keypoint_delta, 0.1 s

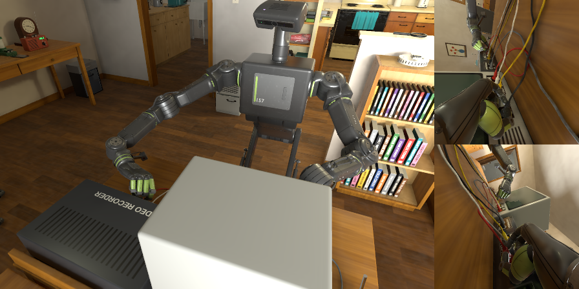R -230 611 561, 11 71 -70, 82 -46 -34, 2, tips 18 34 106, 18 57 108, 6 45 62, -10 43 56, -22 42 51. L 121 613 432, -23 77 -60, 93 0 -36, 2, tips 18 -34 106, 18 -57 108, 7 -45 62, -10 -43 56, -22 -42 51. Base. Camera 1453, 0 57 82, 100 0 0

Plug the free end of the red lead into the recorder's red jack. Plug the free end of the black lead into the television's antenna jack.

R500501499500494495493499498t500512494i502490494m500499501r500499500l500500500 L501502499493496498501496494t501488494i502510495m500500501r500500500l501501500 B500500500
